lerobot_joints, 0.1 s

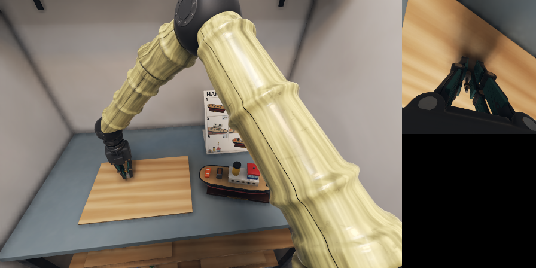R joints 124 -15 41 91 -39 -43 53, 656 248 37, 0 0 -100, 24 -97 0, 15. Torso joints 602. Camera 135 -9 660, 76 -8 -65, -11 -99 0
{"j1.pos": 123.6, "j2.pos": -15.2, "j3.pos": 40.6, "j4.pos": 90.7, "j5.pos": -39.3, "j6.pos": -43.1, "j7.pos": 52.7, "grip.pos": 13, "t1.pos": 602.3}

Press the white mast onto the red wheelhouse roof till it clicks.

{"j1.pos": 126.7, "j2.pos": -13.5, "j3.pos": 40.9, "j4.pos": 93.5, "j5.pos": -38.5, "j6.pos": -43.1, "j7.pos": 53.0, "grip.pos": 0, "t1.pos": 602.5}
